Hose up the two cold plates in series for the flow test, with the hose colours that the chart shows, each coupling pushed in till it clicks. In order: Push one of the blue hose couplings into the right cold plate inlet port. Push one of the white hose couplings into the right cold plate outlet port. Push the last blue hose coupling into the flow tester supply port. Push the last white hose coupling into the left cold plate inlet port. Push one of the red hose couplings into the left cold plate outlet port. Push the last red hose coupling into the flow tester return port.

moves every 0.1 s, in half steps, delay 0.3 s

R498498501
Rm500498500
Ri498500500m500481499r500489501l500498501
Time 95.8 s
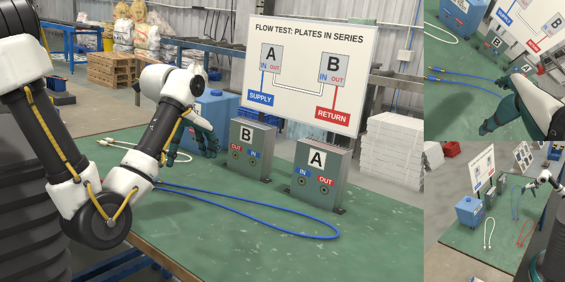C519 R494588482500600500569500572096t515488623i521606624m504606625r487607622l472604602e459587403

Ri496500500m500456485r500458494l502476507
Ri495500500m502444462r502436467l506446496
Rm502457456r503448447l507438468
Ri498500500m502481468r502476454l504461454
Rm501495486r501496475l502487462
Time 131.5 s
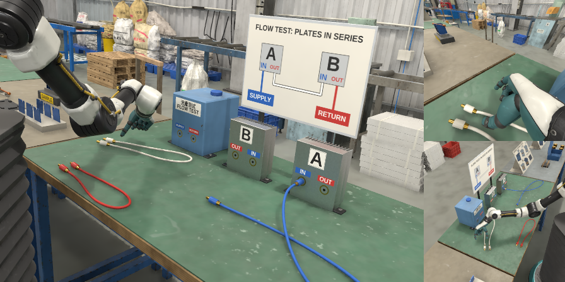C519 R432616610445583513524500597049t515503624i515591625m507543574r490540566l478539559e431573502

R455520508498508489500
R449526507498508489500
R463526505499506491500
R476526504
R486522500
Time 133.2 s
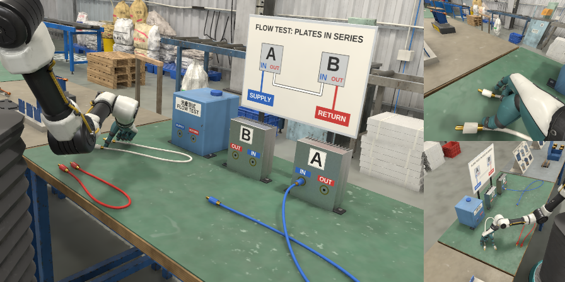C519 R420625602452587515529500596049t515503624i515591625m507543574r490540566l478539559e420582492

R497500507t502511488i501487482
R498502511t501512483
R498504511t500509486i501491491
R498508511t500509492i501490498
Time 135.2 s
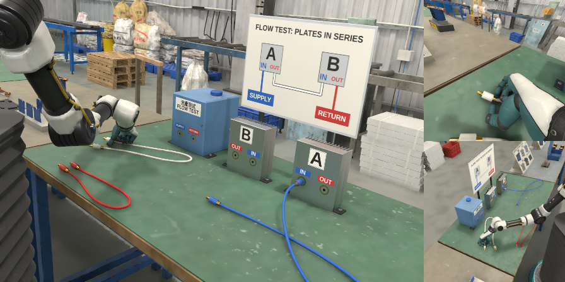C519 R419629607452587515529500596015t517526607i517568607m507544574r490540566l479539560e419579498

hold
hold
Ri501494500
Rt500501500i501494500
Rt500497500i501494500
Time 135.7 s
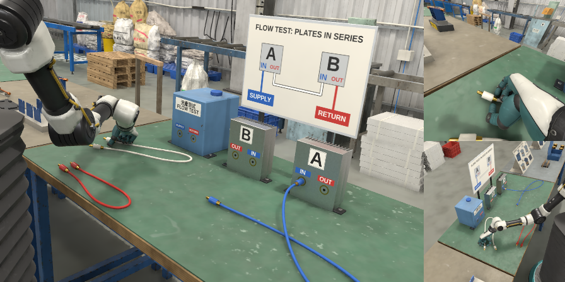C519 R419629607453587515529500596010t517530607i517564608m507544574r490540566l479539560e419579498

hold
Rt500502499i500497498r500500499
Rt501508497i501494496m500500497r500500497l500500498
Rt501513495i502490494l501500497
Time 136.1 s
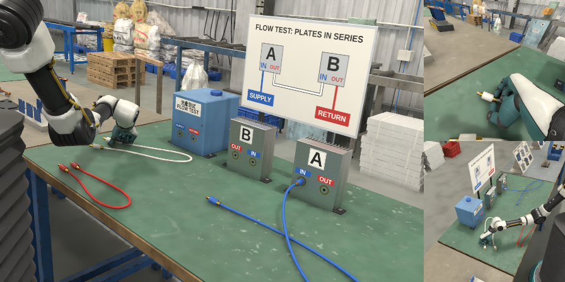C519 R419629607453587515529500596005t517531607i518558609m507544574r490540566l479539560e419579498

Rt501512494i502489494m500500497r500500497
Rt501512495m500500497r500500497l501501497
Rt501508497i501493497m500500497
Rt501506498i501495498m500500497r500500497l500500498
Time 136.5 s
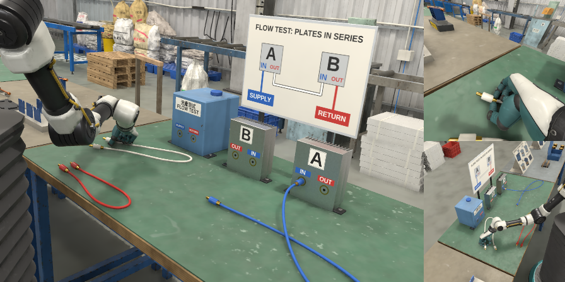C519 R419630607452587515529500596002t518533606i519555607m507544572r490540564l479539558e419579498

Rt501506497i501494497m500500497r500500497l500500498
Rt501507497i502493497m500500497l500500498
Rm500500497r500501497l500501498
R499492498500502500500i501492496m500500497l500501498
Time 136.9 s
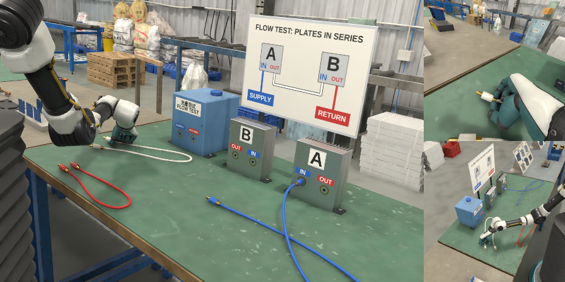C519 R419630607452587515529500596000t517534606i519555607m507544568r490540561l479540555e419579498

R499470496t500508496m500500497
R502446492500506500500m500501498r499501499l500501499
R514438477500516500500t501509496i502492496l500501499
R523446461499528503500t501506497i501494497r500502499
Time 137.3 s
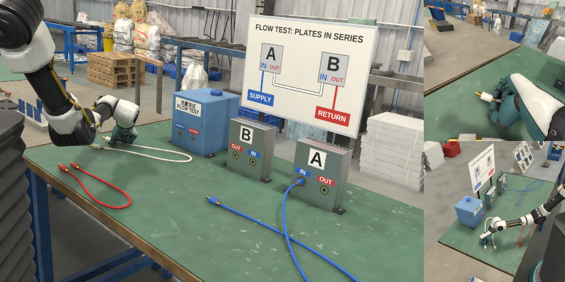C519 R419629607452587515529500596000t518534607i520555608m507544565r490541557l479540552e419579498

R527462454498534504500t501505498i501496498m500500501r500501500l500500501
R530474454498536504500m500499503r500500502
R528482455498538504500m500499504l501499502
R528482455498538504500r500499503l501499502
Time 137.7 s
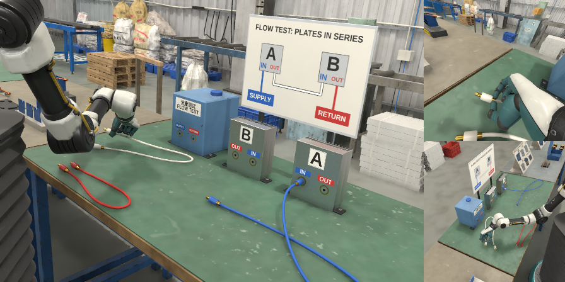C519 R422619603454586520540500592000t517534607i519554608m507545563r490542556l478542551e420583491

R528480455501536504500m500500503l501499502
R528482455501536504500r500500502l500499502
R531484452499536503500r500500502
R533482448499536503500m500500501
